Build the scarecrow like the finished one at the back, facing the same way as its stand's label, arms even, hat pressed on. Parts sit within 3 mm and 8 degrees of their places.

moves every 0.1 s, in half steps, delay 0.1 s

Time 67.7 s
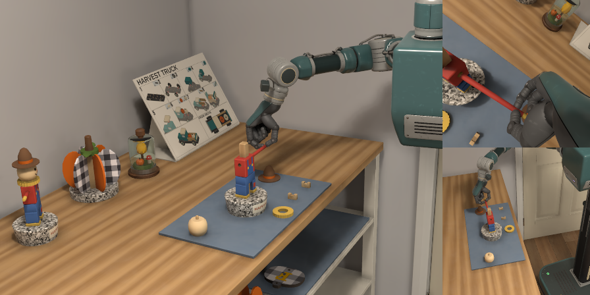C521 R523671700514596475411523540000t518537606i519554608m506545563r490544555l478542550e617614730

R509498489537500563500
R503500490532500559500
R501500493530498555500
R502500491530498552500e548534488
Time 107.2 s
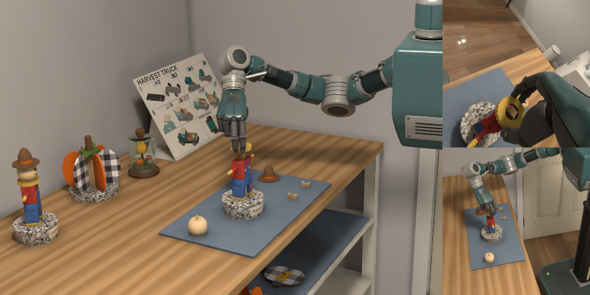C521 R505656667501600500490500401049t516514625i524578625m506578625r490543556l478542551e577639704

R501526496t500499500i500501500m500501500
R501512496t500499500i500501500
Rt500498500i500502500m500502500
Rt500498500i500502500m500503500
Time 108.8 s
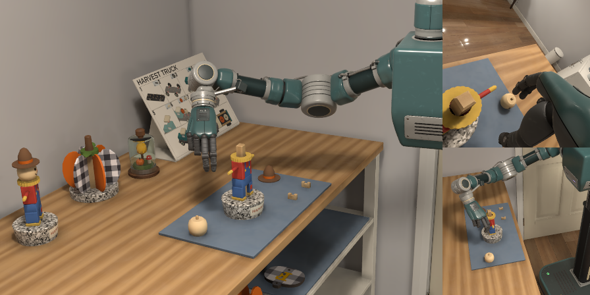C521 R482665656501600500498500400068t515505625i524588625m506588625r490540566l478539559e556631686

R468568428500488503500t500503500i500498500m500498500r500500499
R480568435500492503500t500499500i501500500m500501500r500500501
R490562446502496501500t500500499m500500501
R498550460m500501500
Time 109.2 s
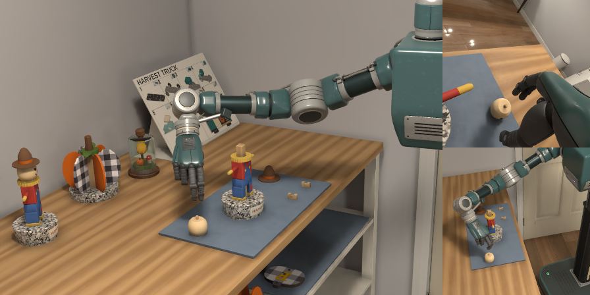C521 R475679642500600500505500400063t515508625i524586625m506586625r490540566l478539559e550632673

R500536474m500499500e493496484
R502520488e495492496
Rt500500501
hold
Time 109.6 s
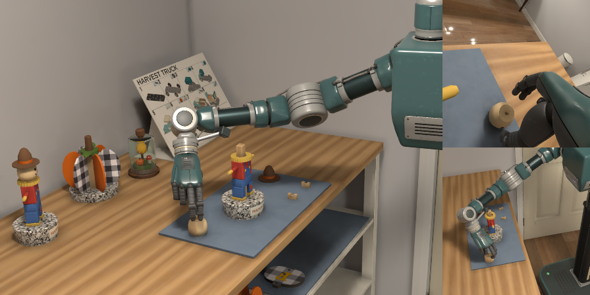C521 R475686638500600501506501400063t515508624i524586625m506586625r490540566l478539559e550632671

hold
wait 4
R504498498
hold
hold
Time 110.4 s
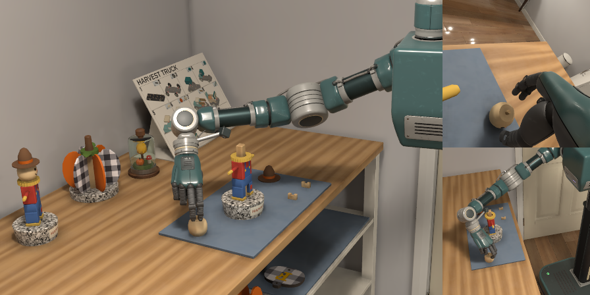C521 R475686638500600501506501400063t515508625i524586625m506585625r490540566l478539559e550632671

R503510497
R502524494499500502500e494496495
R502534494e492492494
R503536497t500501500i500497500m500497500e490492490
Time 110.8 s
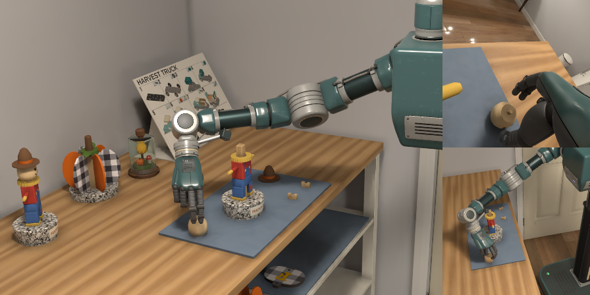C521 R475690638500600500506500400063t515508625i524586625m506585625r490540566l478539559e550632671

R503532497t500507500i500492500m500492500e493494484
R503522497t500510500i500488500m500488500e491496485
R504510498t500510500i500490500m500493500
Rt500504500m500495500
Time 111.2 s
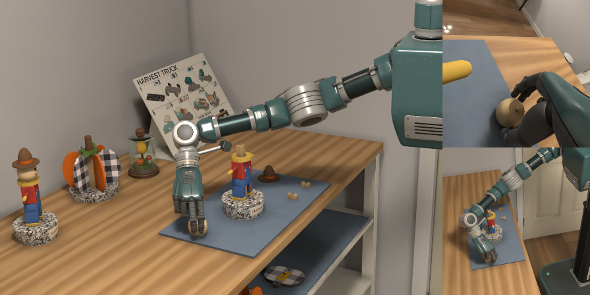C521 R475696637500600500506500400046t515515625i524576626m506576625r490540566l478539559e549632669

R503500500500500500500t500502499i499499499
Rt501510498i499495499m500494498r500500498l501501499
Rt501519496i499491498m500491497r500500497l501501497
R503496497t501521496i499490499m500490497
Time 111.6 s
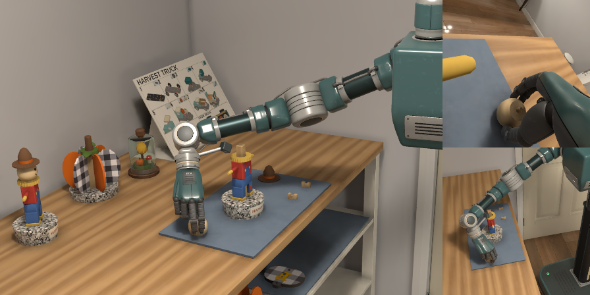C521 R475696638500600500506500400043t515517624i524574625m506574625r490540565l479539559e549632669

R504482498500504500500t501522495i499488498m500489497r500500497l501500497
R507466501500508500500m500488497r500500497
R509460505500518500500l500500498
R509458505500526500500t502521496r500500497l500500498
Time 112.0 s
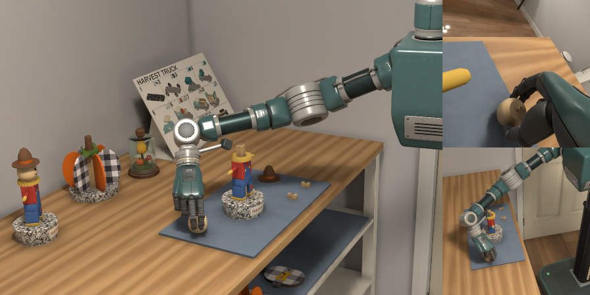C521 R475691638500600500502500400041t515518624i525573625m506574625r490540562l479540555e552633676

R510460503500532500500
R510464503500536500500r500501497l500501498
R509468505498538499500
R509470505498540499500e527502542
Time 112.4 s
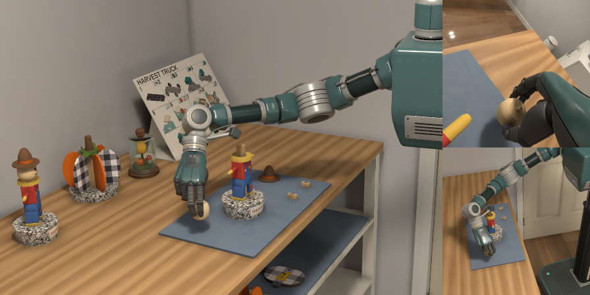C521 R477683640500600500477500403041t515517624i525573625m506573625r490540559l479540553e558635686

R509470505500540500500r500501498l500501498e526498541
R509470505500538500500e525498536
R510470503499538502500
R509470505500538500500r499501499
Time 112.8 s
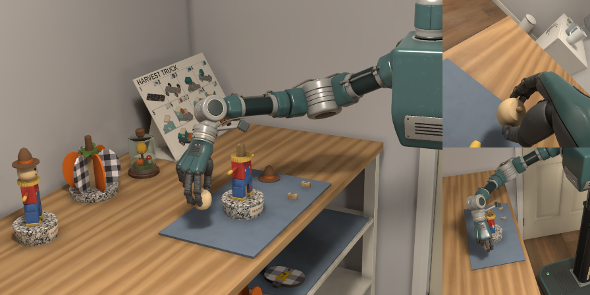C521 R479677641500600500450500413041t515517624i525573625m506573625r490541556l478541551e564635695

R509470505500538500500
R509470505500538500500
R511472506500538500500
R511472506500538500500
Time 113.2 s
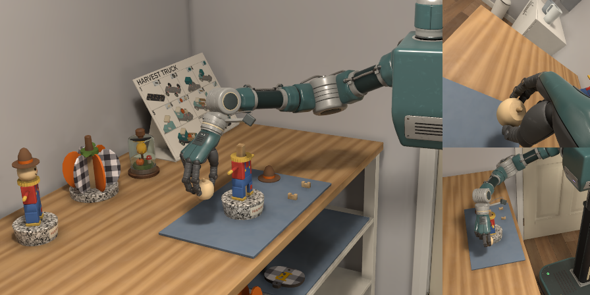C521 R480671643499600500428499431041t515517624i525573625m506573625r490542556l478541551e568634700

R511472506500540500500
R511470506500540500500
R511470506500538500500
R512472507501538498500
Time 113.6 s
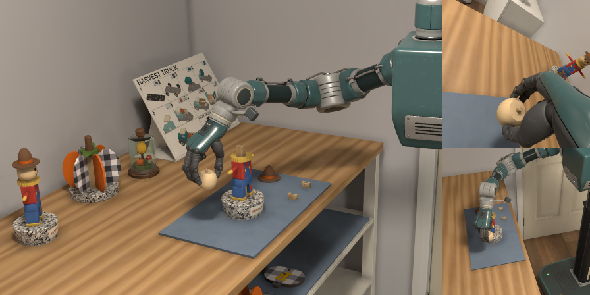C521 R482665645499600500411499454041t515517624i525573625m506573625r490542556l478541551e570634702

R512474507500538497500
R511472509500538500500
R511472509500538500500
R514472508500538500500e494490501
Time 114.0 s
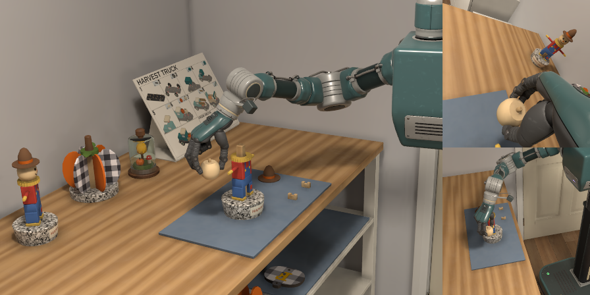C521 R485659647499600500402499481041t515517624i525573625m506573625r490542556l478541551e570633703

R512472507501538498500e490488500
R512474510501538498500
R514474508501538498500
R514474508502540501500
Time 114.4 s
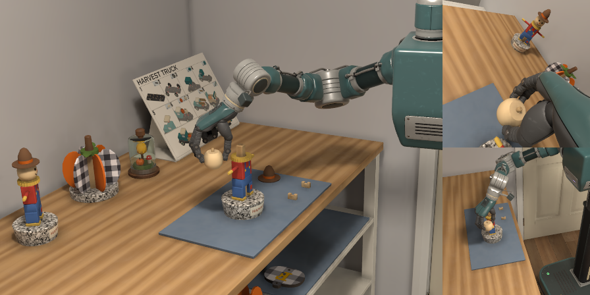C521 R487654650500600500400500510041t515517624i525573625m506573625r490542556l478541551e568631702

R514474508502538501500
R514476511501538498500
R516476513501538498500
R516478513500538500500
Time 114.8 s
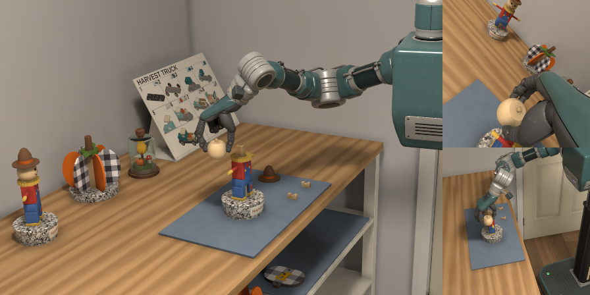C521 R490648653499600500407499538041t515517624i525573625m506573625r490542556l478541551e566630700

R516478513500538500500
R517478514501538498500e484474497
R517478514501538498500e484456507
R519480515501538498500e485452509
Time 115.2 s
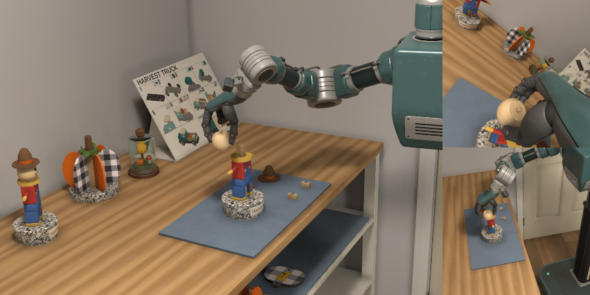C521 R494644656499600500422499562041t515517624i525573625m506573625r490542556l478541551e563625699

R520484516501538498500t503522496i498489498r500501500e489432520
R522488518501538498500e493406528
R524490522500540500500e499404527
R525492523500538500500e502416520
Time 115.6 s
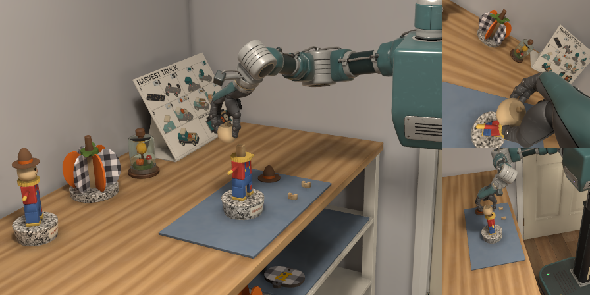C521 R498641660500600501442499582041t516517624i524573625m506573625r490543556l478541551e561608704

R528498525501534498500e506440515
R528506525501528498500e508460512
R523518519500518500500e513470516
R516522513500510500500e510478510
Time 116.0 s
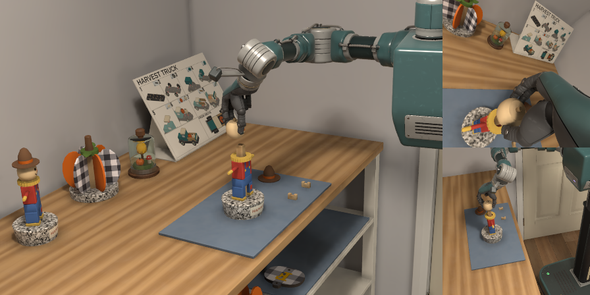C521 R503641666500600501463499593041t516517624i524573625m506573625r490543556l478541551e563598707

R509514505e503488503
hold
hold
R501498496500500500500
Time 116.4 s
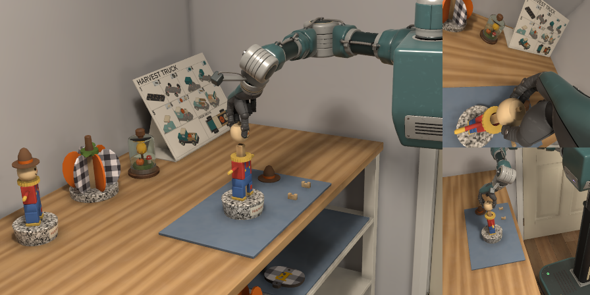C521 R505644667500600501465499594041t516517624i524573625m506573625r490543556l478541551e564596708

R503500497
R503508497500502500500
R503516497t501522495e498498499
R501518496500502500500e497492500
R501518496e497490497
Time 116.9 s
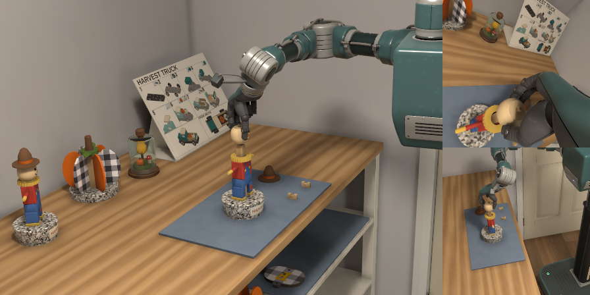C521 R505646667500600501466499594041t516517624i524573625m506573625r490543556l478541551e563596708

R503524497
R503530497t500516497i499491498m500492498
R503532497t500505499i499497499m500497499
R501524496t500499500i500501500m500501500
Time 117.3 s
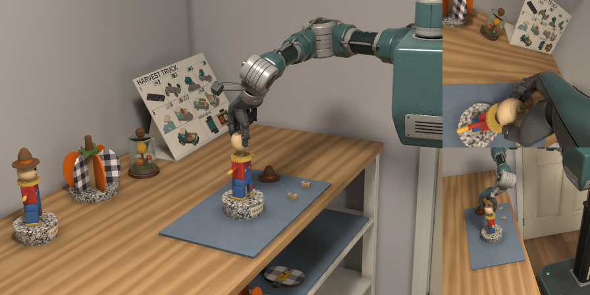C521 R505652667500600501467499594041t515517624i525573625m506574625r490543556l478541551e563598707

R503514497t501499500m500501500
Rt501498500i500502500m500501500
Rt501498500i500502500m500502500e495454493
Rt500496500i500505500m500505500r500499501l500499501
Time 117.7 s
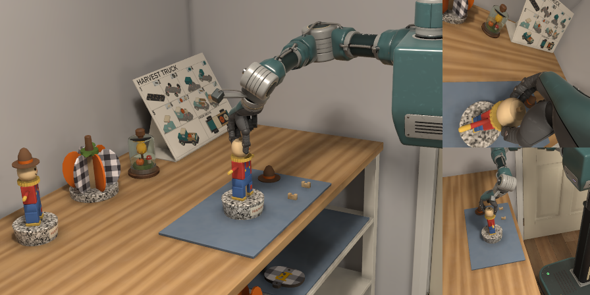C521 R505655667500600501467499594047t516515624i525576625m506576626r490543556l478541551e563599707

R500498497t499498500i499504500r500500503
Rt499500500r500499504l500499504
R506498502t499497500i499504500m500504500r500498507
R518496509t500495500i500506500m500506500l501499506
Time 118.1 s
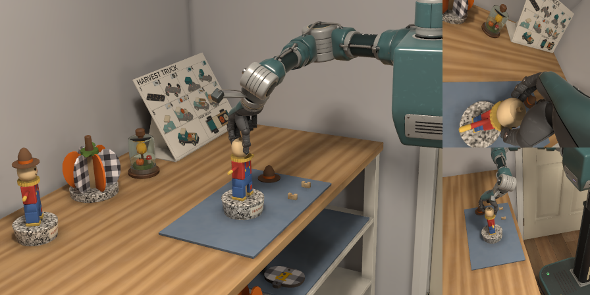C521 R505655667500600501467499594054t515513624i524581625m506581626r490541561l478540554e564599708

R534502525502496501500r500499505
R547514540500490500500r500500502l501499504
R557528556500480500500t500504500i500498500m500498500r500500502
R557540569500470500500t500512500i500494500m500494499r500500499l501500500
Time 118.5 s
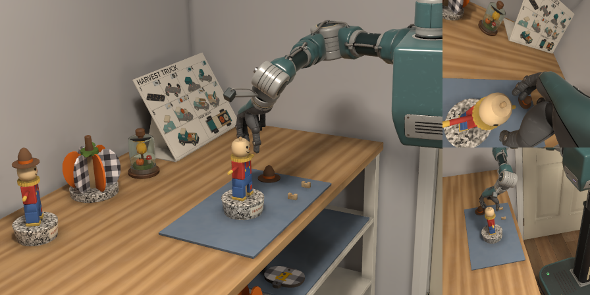C521 R514657676500600501460499591062t515509624i524585625m506585626r490540566l479539559e575600717

R554546577498464499500t500504500i500496500m500496500r500500501l500500501
R547550579498464499500t500508500i500496500m500496500r500500499l500500499
R539550582499466502500t500497500i500501500m500500501r500500501l500500501
R531552583499468502500i500501500m500501500e592456530
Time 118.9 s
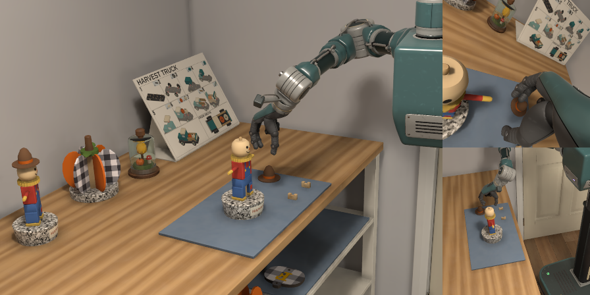C521 R524668694500600500437500578048t515517624i524580625m506580626r490540565l479539559e600602728

R521554586500476500500i500501500m500501500e566444520
R511552588500488500500e552480511
R506554582t500499500e542514505
R499550571e525514504
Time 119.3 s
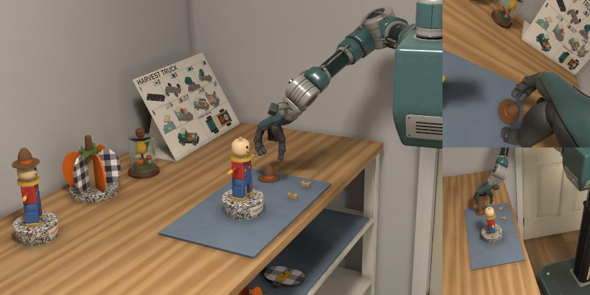C521 R527680712500600500429500570053t515513624i524581625m506581626r490540566l479539560e611597731

R496540553
R495530532
R496520515
hold
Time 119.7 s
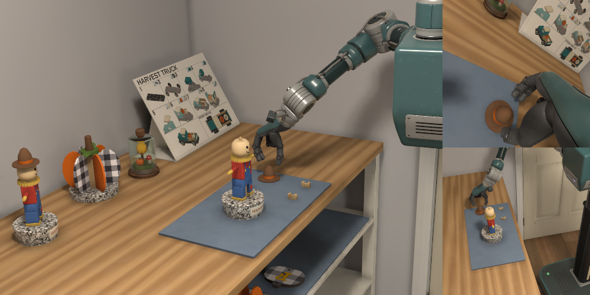C521 R526687721500600500429500570054t515513624i524581625m506581626r490540566l479539560e611599731

R501500498
hold
hold
R500512500
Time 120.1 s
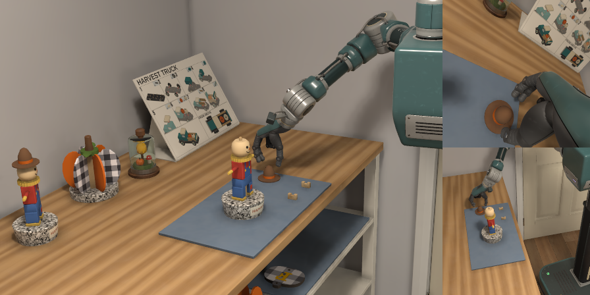C521 R526688721500600500429500570054t515513624i524581625m506581626r490540566l479539560e611599731

R499526502500498500500
R500534500
R501536498t500503500i500497500m500497500
R501532498t500508500i500492500m500491500
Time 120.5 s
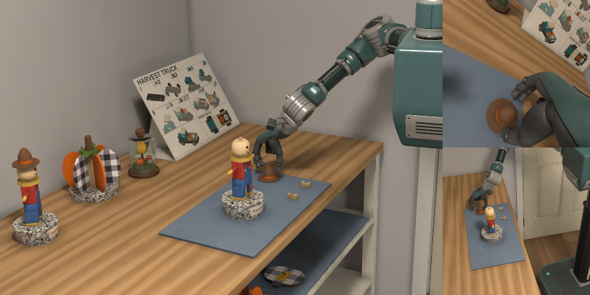C521 R526694722500600500428500570053t515513624i524581625m506581626r490540566l479539560e609602731

R501524498t500512500i500488500m500488500
R501512498t500511500i500488500m500488500
Rt500502499i500498499m500498499
Rt501509498i499496499m500496498r500500498l500500498
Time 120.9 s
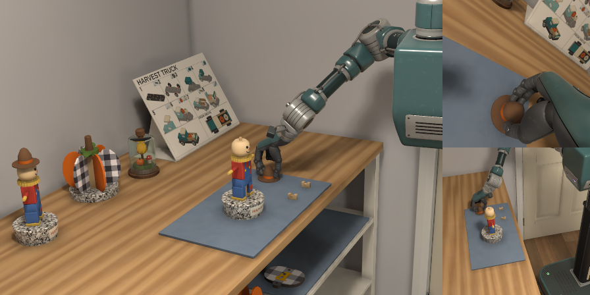C521 R526698722500600500428500570031t515523625i524569626m506569626r490540566l479539560e608604730

Rt501517496i499493498m500493497r500500497l501500497
R501496496t501520495i499490498m500490497
R501484496i499490498r500500497l501501497e502490501
R499468494t502519495i499488498m499490497r500500497e507480503
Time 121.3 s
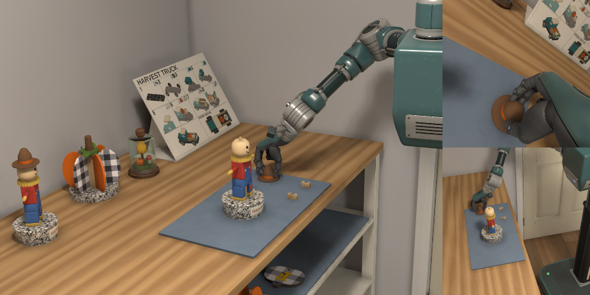C521 R526697722500600500428500570028t515526624i524569625m507568625r490540563l479539557e609603730

R497446488l500500498e510478503
R493430479i498489497r500500497l500500498e510472503
R488418467t502520494m500491497l500500498e503468503
R484412459e500468500
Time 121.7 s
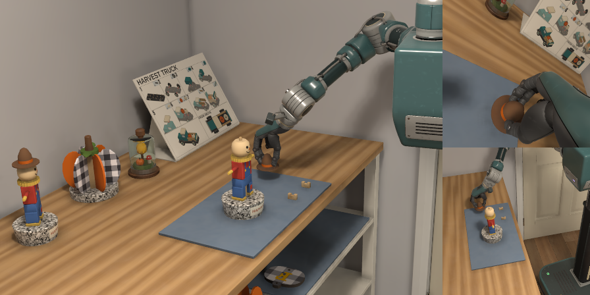C521 R524683718500600500428500570027t515526624i524568625m505567625r490540560l479540554e610597731

R482410449500500500500r500501497l500501498e491470498
R478414444e478468495
R478420438e468470492
R474422436e462468490
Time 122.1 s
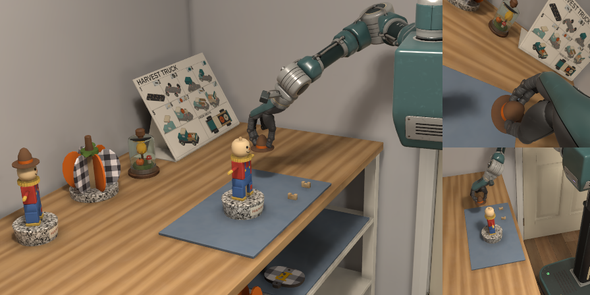C521 R520665707499600500428500570027t515526624i524568625m506567625r490541557l478541552e606591730

R474426430r500501499l500501499e453470485
R473430428e450466483
R472436423e443466478
R470440419r499502499e437470473
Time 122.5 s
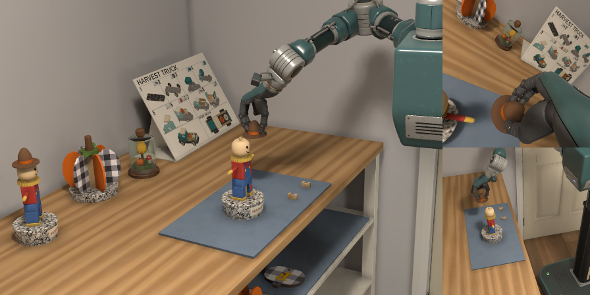C521 R514650692499600500428500570027t515526624i524568625m506567625r490542556l478542551e595583726

R469448417e435472469
R468456415e432470461
R471470421
R475484432
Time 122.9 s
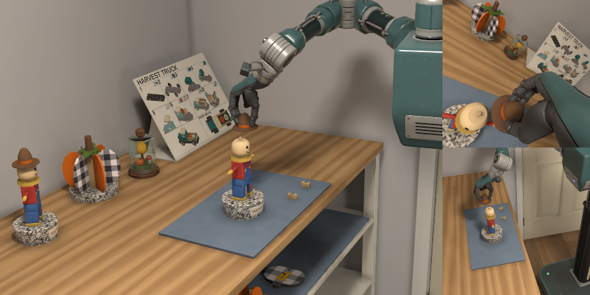C521 R507641675500600500428500570027t515526624i524568625m506567625r490543556l478542551e580577718

R483498451
R491508470
R497508485499500502500
hold
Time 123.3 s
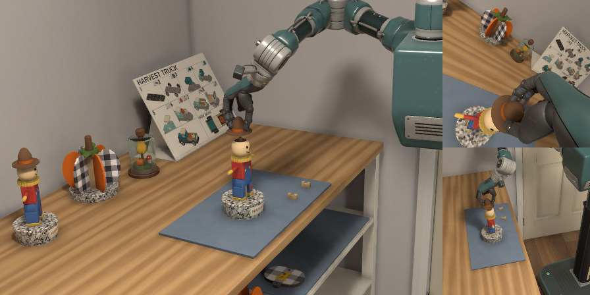C521 R504641667499600499428500570027t515526624i524568625m506567625r490543556l478542551e574578714

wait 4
R500498497
hold
hold
hold
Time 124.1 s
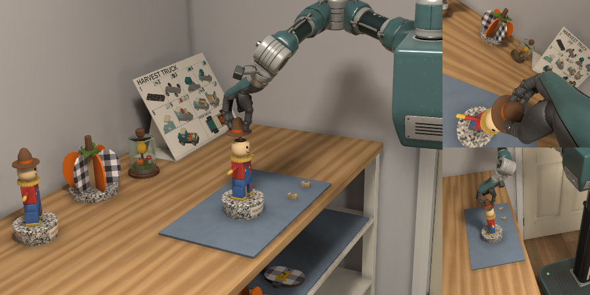C521 R504641667499600499428500570027t515526624i524568625m506567625r490543556l478542551e574578714

R501502496
R503504493502502501500
R506508492502502504500
R506508492
R505510494
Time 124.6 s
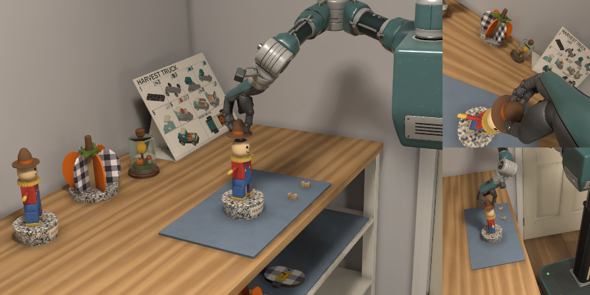C521 R505643667497600500429498570027t515526624i524568625m506567625r490543556l478542551e573579714

R504512495
R503512497
R501510498
R500510497e498500499
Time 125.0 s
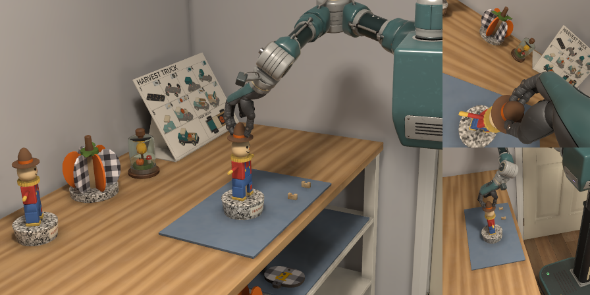C521 R505645667497600500429498570027t515526624i524568625m506567625r490543556l478542551e573580714

R501510496
R501508496
R503508497
R501498498
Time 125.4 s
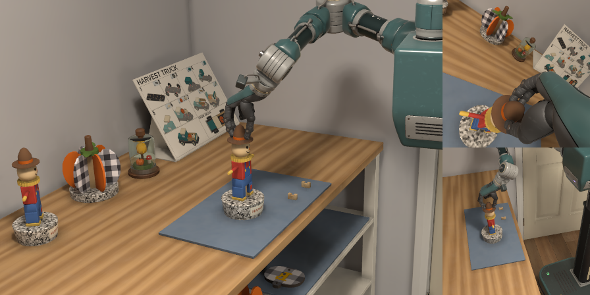C521 R505647667497600500429498570027t515526624i524568625m506567625r490543556l478542551e573580713

hold
R500498497
hold
hold
hold
